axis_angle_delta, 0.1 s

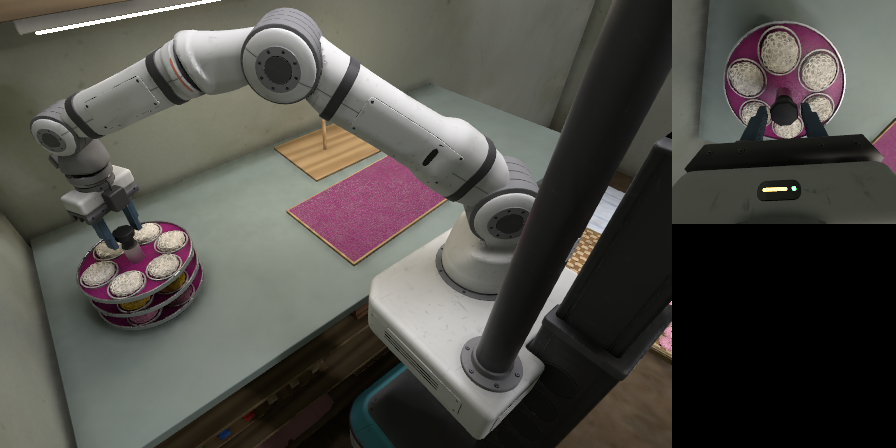R 509 521 976, 0 1 -100, 49 -87 0, 48. Base. Camera -183 499 1469, 61 -42 -67, -60 -80 -4

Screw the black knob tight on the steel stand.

position: 0.0 0.0 0.0; gripper: 2.7
